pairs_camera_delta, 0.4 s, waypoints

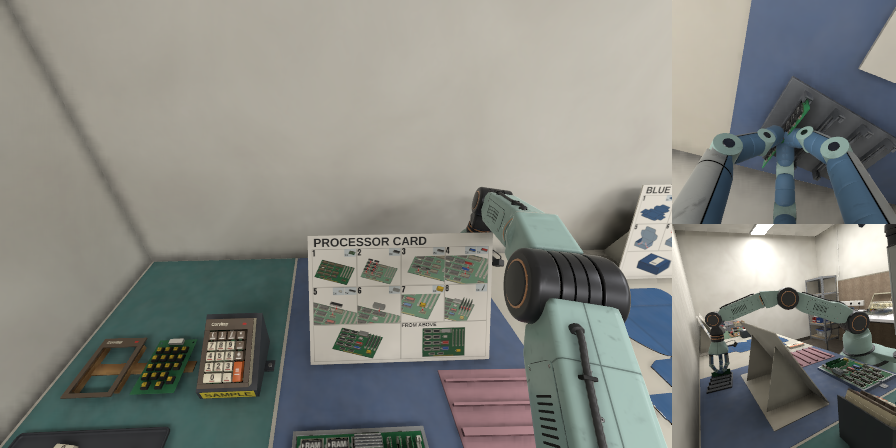R 398 138 798, 1 77 64, -99 -10 12, 0, tips 0 -8 146, 4 5 146, -6 5 144. Base. Camera 600, 0 -83 -56

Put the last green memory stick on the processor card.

position x=+0 y=-12 z=-8 rotation rx=+0.8 ry=-0.2 rz=-0.3 grip=+27 thumb thumb_x=+0 thumb_y=+25 thumb_z=-17 index index_x=-27 index_y=-18 index_z=-26 middle middle_x=+26 middle_y=-17 middle_z=-23 | base forward=+0 left=+0 turn_left=+0.0
